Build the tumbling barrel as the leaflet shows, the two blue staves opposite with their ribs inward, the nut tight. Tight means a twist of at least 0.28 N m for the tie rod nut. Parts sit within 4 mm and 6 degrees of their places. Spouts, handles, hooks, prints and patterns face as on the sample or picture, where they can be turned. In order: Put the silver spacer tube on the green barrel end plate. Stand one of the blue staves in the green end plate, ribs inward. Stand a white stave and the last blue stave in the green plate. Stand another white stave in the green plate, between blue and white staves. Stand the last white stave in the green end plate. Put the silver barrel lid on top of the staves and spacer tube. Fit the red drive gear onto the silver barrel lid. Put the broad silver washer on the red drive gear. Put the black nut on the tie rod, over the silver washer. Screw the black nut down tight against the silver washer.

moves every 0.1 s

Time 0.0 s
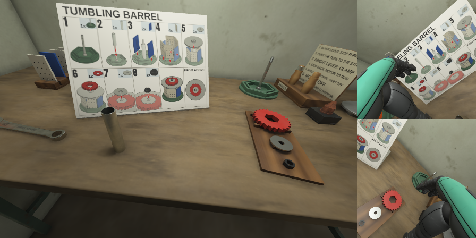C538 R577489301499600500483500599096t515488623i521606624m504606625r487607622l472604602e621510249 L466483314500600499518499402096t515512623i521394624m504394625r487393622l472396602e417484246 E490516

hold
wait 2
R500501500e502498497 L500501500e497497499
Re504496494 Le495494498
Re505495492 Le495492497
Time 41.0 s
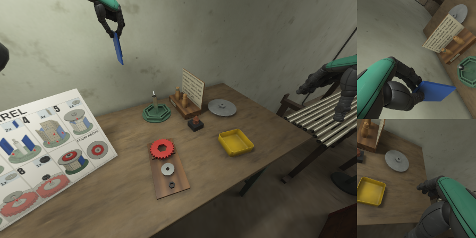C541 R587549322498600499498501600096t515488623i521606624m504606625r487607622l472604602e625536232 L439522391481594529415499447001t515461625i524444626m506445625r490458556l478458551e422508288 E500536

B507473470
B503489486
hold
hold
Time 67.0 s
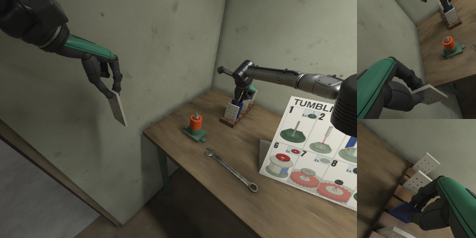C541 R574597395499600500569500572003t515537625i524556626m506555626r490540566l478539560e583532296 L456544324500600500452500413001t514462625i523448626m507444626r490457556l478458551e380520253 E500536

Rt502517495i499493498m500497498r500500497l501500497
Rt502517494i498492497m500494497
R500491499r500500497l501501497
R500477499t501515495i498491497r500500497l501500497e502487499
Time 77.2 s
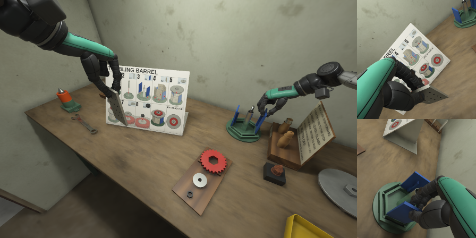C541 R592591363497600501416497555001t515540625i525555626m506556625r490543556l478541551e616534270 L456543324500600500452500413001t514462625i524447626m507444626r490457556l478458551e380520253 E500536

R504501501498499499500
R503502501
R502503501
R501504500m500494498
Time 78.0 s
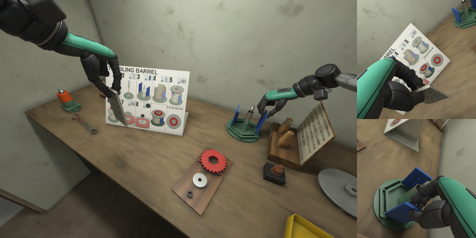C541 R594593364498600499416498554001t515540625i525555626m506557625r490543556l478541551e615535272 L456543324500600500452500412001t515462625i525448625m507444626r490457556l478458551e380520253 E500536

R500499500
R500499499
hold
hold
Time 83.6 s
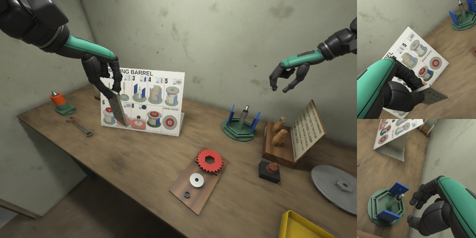C541 R594560364498600501418498557017t515531624i523563626m507563625r490540566l479539559e614525272 L456544324500600500452500412001t514462625i523448626m507445626r490457556l478458551e380520252 E500536

B502498457
B502498448
B502498440
B502497433
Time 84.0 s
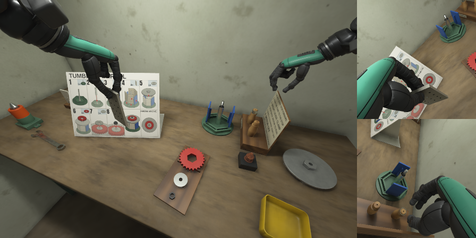C541 R594560364498600501418498557017t515531624i523563626m507563625r490540566l479539559e613525273 L456544324500600500452500413001t514462625i523448626m507445626r490457556l478458551e379520250 E500536

B502497428
B503497424
B503497422
B503497422
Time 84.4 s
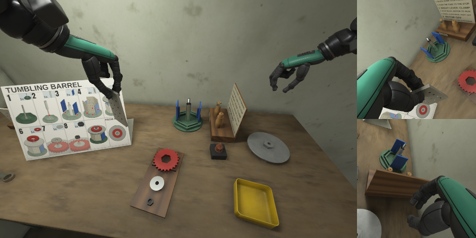C541 R594560364498600501418498557017t515531624i523563626m507563625r490540566l479539559e613525273 L456544324500600500452500413001t514462625i523448626m507445626r490457556l478458551e379520249 E500536

B503497424
B503497427
B502497432
B502498438
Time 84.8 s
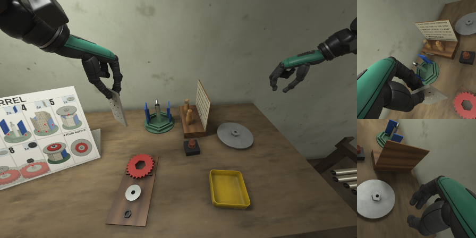C541 R594560364497600501418498557017t515531624i523563626m507563625r490540566l479539559e615525270 L456544324500600500452500413001t514462625i523448626m507445626r490457556l478458551e380520253 E500536

B502498446
B502498455
B501499465
B501499476
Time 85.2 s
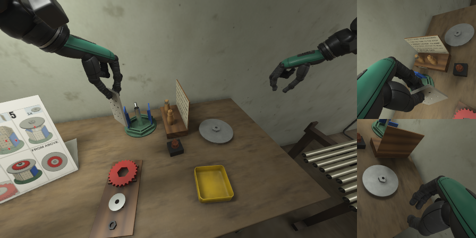C541 R594560364497600501418498557017t515531624i523563626m507563625r490540566l479539559e614525271 L456544324500600500452500413001t514462625i523448626m507445626r490457556l478458551e379520252 E500536

B501499488
hold
hold
hold
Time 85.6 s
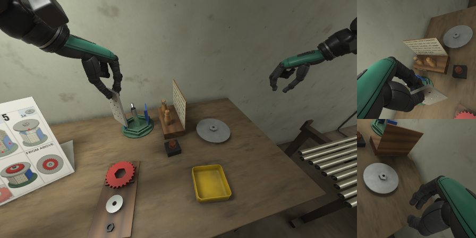C541 R594560364498600501418498557017t515531624i523563626m507563625r490540566l479539559e615525270 L456544324500600500452500412001t514462625i523448626m507445626r490457556l478458551e380520253 E500536

hold
hold
hold
L499502514500498500500
L497504530501495499500
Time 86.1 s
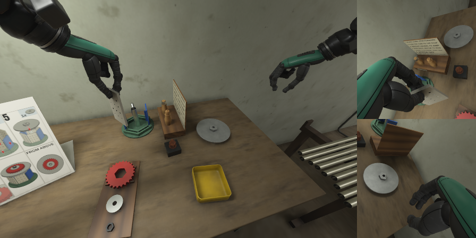C541 R594560364498600501418498557017t515531624i523563626m507563625r490540566l479539559e615525271 L456544327500600500453500412001t514462625i523448626m507445626r490457556l478458551e380520255 E500536

L496506542501493498500
L495507548501493498500
L495508550501492499500e516494523
L495509551501491499500
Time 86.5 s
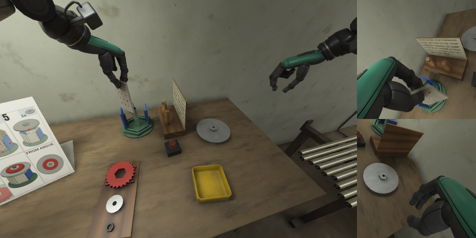C541 R594560364498600501418498557017t515531624i523563626m507563625r490540566l479539559e615525270 L454547344502600501461502408001t514462625i523448626m507445626r490457556l478458551e386519264 E500536

L495509551502492498500
L495511550502492498500
L495513550502492499500
L495515550502492499500e524502524
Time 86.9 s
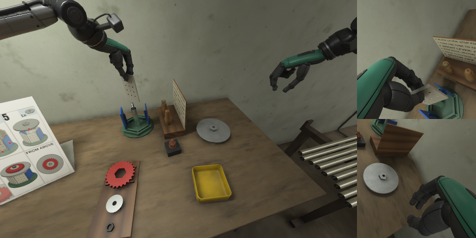C541 R594560364498600501418498557017t515531624i523563626m507563625r490540566l479539559e615525270 L451552368504600502474503404001t514462625i523448626m507445626r490457556l478458551e395519275 E500536

L495516550503492499500e526503524
L495518549503492499500e528507524
L496526541502493499500e526512521
L497537531502494499500e519515515
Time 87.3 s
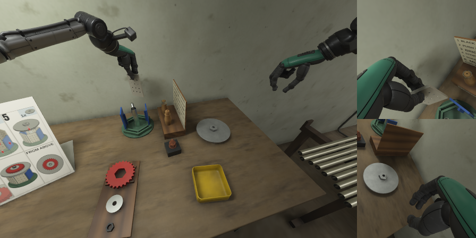C541 R594560364498600501418498557017t515531624i523563626m507563625r490540566l479539559e615525270 L449561389506600505485506401001t514462625i523448626m507445626r490457556l478458551e406522286 E500536

L498545517
L498549504
L498547498
L499541498
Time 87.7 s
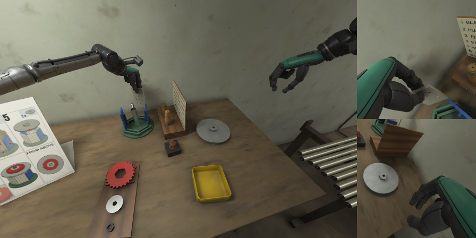C541 R594561364498600501418498557017t515531624i523563626m507563625r490540566l479539559e615525270 L448579393506600506488507401001t514462625i523448626m507445626r490457556l478458551e408531288 E500536

L500531499
L501520499
L500509499
hold
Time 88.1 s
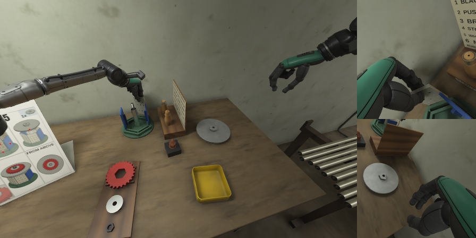C541 R594560364498600501418498557017t515531624i523563626m507563625r490540566l479539559e615525270 L448592392506600507488507401001t514462625i523448626m507445626r490457556l478458551e408535288 E500536

hold
hold
hold
L501499500
hold
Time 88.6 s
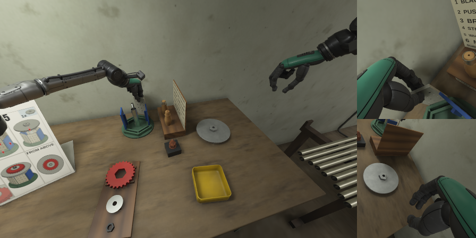C541 R594560364498600501418498557017t515531624i523563626m507563625r490540566l479539559e615526270 L448592392506600507488507401001t514462625i523448626m507445626r490457556l478458551e408535288 E500536

L501499500
hold
hold
Li498509496
hold
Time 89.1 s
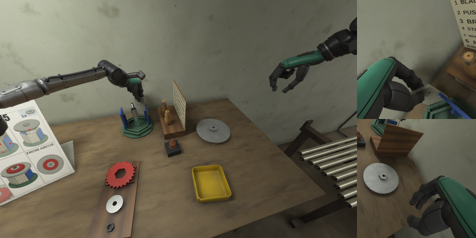C541 R594560364498600501418498557017t515531624i523563626m507563625r490540566l479539559e615526271 L448592393506600507488507401001t514462625i523448626m507445626r490457556l478458551e408535288 E500536

L499500498499499501500
L499501497497498502500e503493501
L499502496497498502500
L499502497497498502500
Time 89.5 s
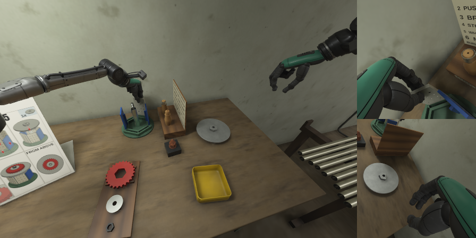C541 R594560364498600501418498557017t515531624i523563626m507563625r490540566l479539559e615525270 L448592391503600503490504401001t514462625i523447625m507445626r490457556l478458551e409533289 E500536

L499503498
L500504499
L499506499
L500505499
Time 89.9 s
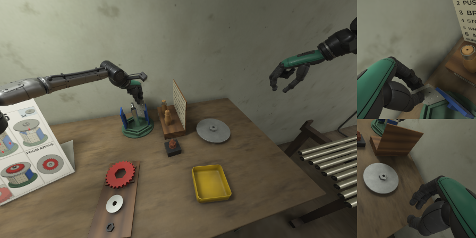C541 R594560364498600501418498557017t515531624i523563626m507563625r490540566l479539559e615525270 L447594391503600502491502400001t514462625i523447625m507445626r490457556l478458551e409534289 E500536

L500505500
L500505500
L500505500
L500504499
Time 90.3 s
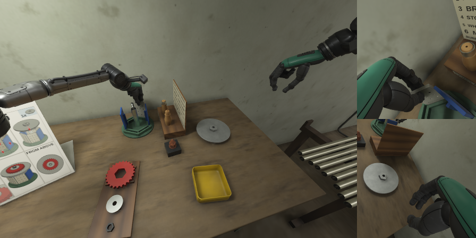C541 R594560364498600501418498557017t515531624i523563626m507563625r490540566l479539559e615525270 L447596391503600502491502400001t514462625i523447625m507445626r490457556l478458551e409535289 E500536

L500505499500499500500
L500505500
hold
hold
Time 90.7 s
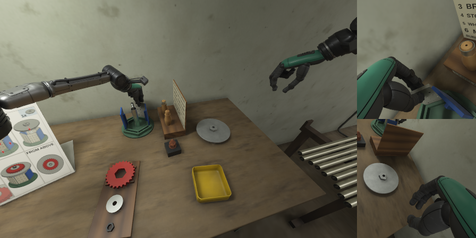C541 R594560364498600501418498557017t515531624i523563626m507563625r490540566l479539559e615525271 L447598391503600502492503400001t514462624i523447625m507445625r490457556l478458551e410535289 E500536

hold
hold
Rt500498500i500502499m500502500 Lt502490497i499507497m499504498
Lt501497499i500502499m500501499
Ri500502500 Lt500501500i500499500m500499500
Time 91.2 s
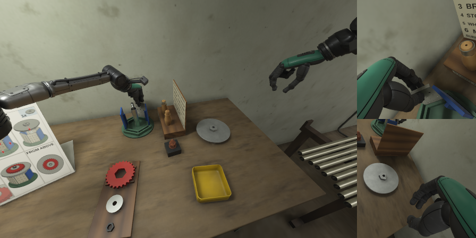C541 R594560364498600501418498557020t514529624i523565625m507564625r490540566l479539559e615525271 L448598391503600502492502400003t514463625i524447625m506444625r490457556l478458551e410535289 E500536

Lt500501500m500499500
Lt500502500i500498500m500498500
Lt500502500i500498500m500497500
Lt501505500i499493500m500495500r500501501l500501501
